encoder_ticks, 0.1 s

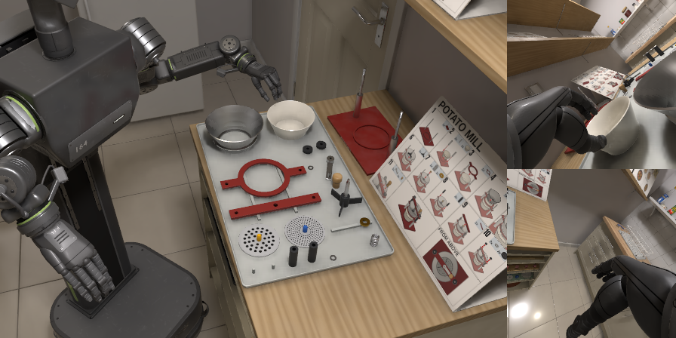R joints 142 87 -120 137 80 -80 51, 401 -299 287, 0 0 -100, 100 0 0, 81, tips 13 -10 103, 18 89 104, 3 90 105, -11 90 102, -24 88 86. L joints -38 18 66 107 109 -64 -69, 261 521 90, 61 -10 -79, -78 13 -61, 34, tips 13 -16 104, 20 -62 106, 5 -63 105, -8 -34 55, -18 -33 50. Torso joints 745. Base. Camera 899 -548 1012, -39 59 -70, 83 55 0
3665,3036,686,3608,2956,1142,2628,81,13,-10,103,18,89,104,3,90,105,-11,90,102,-24,88,86,1620,2254,2803,3264,3286,1321,1264,34,13,-16,104,20,-62,106,5,-63,105,-8,-34,55,-18,-33,50,745,0,0,2048

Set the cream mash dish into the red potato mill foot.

3665,3036,686,3608,2956,1142,2628,81,13,-10,103,18,89,104,3,90,105,-11,90,102,-24,88,86,1635,2252,2775,3228,3291,1324,1223,27,13,-22,104,20,-58,105,5,-60,105,-8,-34,55,-17,-33,50,745,0,0,2048
